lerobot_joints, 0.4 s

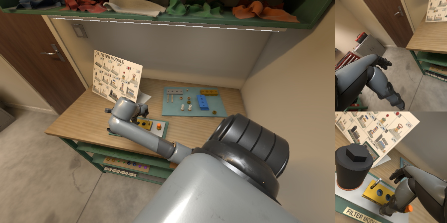R joints 6 12 -18 114 -25 -108 73, 496 -275 93, 1 1 -100, 46 -89 0, 81, tips 17 -2 123, 28 95 125, 6 95 124, -13 40 67. L joints 20 47 -7 128 39 -97 36, 542 272 254, 0 0 -100, -100 0 0, 96, tips 17 13 122, 29 -106 123, 6 -107 125, -18 -107 121. Torso joints 730. Base. Head -48 48. Camera 103 -59 623, 45 -50 -74, -74 -67 0
{"right_j1.pos": 6.4, "right_j2.pos": 11.6, "right_j3.pos": -17.9, "right_j4.pos": 113.6, "right_j5.pos": -24.6, "right_j6.pos": -108.1, "right_j7.pos": 72.8, "right_grip.pos": 84, "right_thumb_x.pos": 16.8, "right_thumb_y.pos": -2.3, "right_thumb_z.pos": 123.4, "right_index_x.pos": 27.9, "right_index_y.pos": 94.6, "right_index_z.pos": 124.8, "right_middle_x.pos": 5.6, "right_middle_y.pos": 94.9, "right_middle_z.pos": 124.4, "right_ring_x.pos": -13.1, "right_ring_y.pos": 40.2, "right_ring_z.pos": 66.7, "left_j1.pos": 19.9, "left_j2.pos": 47.1, "left_j3.pos": -6.5, "left_j4.pos": 128.2, "left_j5.pos": 39.1, "left_j6.pos": -97.1, "left_j7.pos": 36.0, "left_grip.pos": 100, "left_thumb_x.pos": 16.9, "left_thumb_y.pos": 12.7, "left_thumb_z.pos": 121.9, "left_index_x.pos": 29.1, "left_index_y.pos": -106.0, "left_index_z.pos": 123.5, "left_middle_x.pos": 5.6, "left_middle_y.pos": -106.9, "left_middle_z.pos": 124.6, "left_ring_x.pos": -18.0, "left_ring_y.pos": -107.0, "left_ring_z.pos": 121.0, "t1.pos": 730.1, "forward.pos": 0.0, "left.pos": 0.0, "turn_left.pos": 0.0, "pan.pos": -48.1, "tilt.pos": 48.0}

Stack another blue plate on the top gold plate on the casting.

{"right_j1.pos": 11.5, "right_j2.pos": 10.6, "right_j3.pos": -6.3, "right_j4.pos": 112.5, "right_j5.pos": -27.7, "right_j6.pos": -115.3, "right_j7.pos": 70.9, "right_grip.pos": 83, "right_thumb_x.pos": 16.9, "right_thumb_y.pos": -2.2, "right_thumb_z.pos": 123.5, "right_index_x.pos": 27.7, "right_index_y.pos": 94.9, "right_index_z.pos": 124.7, "right_middle_x.pos": 5.6, "right_middle_y.pos": 95.1, "right_middle_z.pos": 124.3, "right_ring_x.pos": -13.1, "right_ring_y.pos": 40.2, "right_ring_z.pos": 66.8, "left_j1.pos": 19.9, "left_j2.pos": 47.1, "left_j3.pos": -6.5, "left_j4.pos": 128.2, "left_j5.pos": 39.1, "left_j6.pos": -97.1, "left_j7.pos": 36.0, "left_grip.pos": 100, "left_thumb_x.pos": 16.9, "left_thumb_y.pos": 12.7, "left_thumb_z.pos": 121.9, "left_index_x.pos": 29.1, "left_index_y.pos": -106.0, "left_index_z.pos": 123.5, "left_middle_x.pos": 5.6, "left_middle_y.pos": -106.9, "left_middle_z.pos": 124.6, "left_ring_x.pos": -18.0, "left_ring_y.pos": -107.0, "left_ring_z.pos": 121.0, "t1.pos": 730.2, "forward.pos": 0.0, "left.pos": 0.0, "turn_left.pos": 0.0, "pan.pos": -48.0, "tilt.pos": 48.0}
